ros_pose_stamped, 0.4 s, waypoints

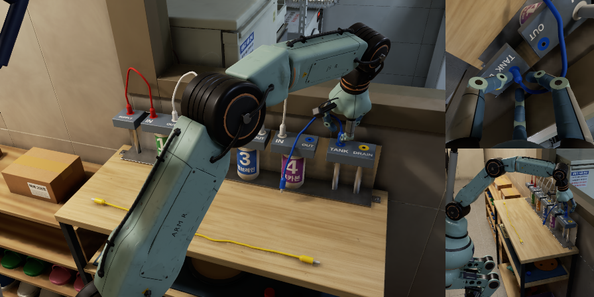R 582 -273 192, 29 8 -95, 91 29 31, 28, tips 0 -23 147, 19 10 146, -19 11 147. Base. Camera -278 -303 718, 76 31 -57, 34 -94 -5
pose: {position: {x: 0.5821, y: -0.2725, z: 0.1915}, orientation: {x: 0.585, y: 0.796, z: 0.122, w: 0.095}}
gripper: {position: 0.0278}
thumb: {thumb_x: 0.0000, thumb_y: -0.0228, thumb_z: 0.1470}
index: {index_x: 0.0185, index_y: 0.0097, index_z: 0.1459}
middle: {middle_x: -0.0190, middle_y: 0.0109, middle_z: 0.1467}
base: {forward: 0.0000, left: 0.0000, turn_left: 0.000}

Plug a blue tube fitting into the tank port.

pose: {position: {x: 0.5826, y: -0.2717, z: 0.1990}, orientation: {x: 0.610, y: 0.782, z: 0.101, w: 0.081}}
gripper: {position: 0.0291}
thumb: {thumb_x: 0.0000, thumb_y: -0.0212, thumb_z: 0.1470}
index: {index_x: 0.0223, index_y: 0.0130, index_z: 0.1470}
middle: {middle_x: -0.0184, middle_y: 0.0112, middle_z: 0.1463}
base: {forward: -0.0002, left: -0.0001, turn_left: -0.001}
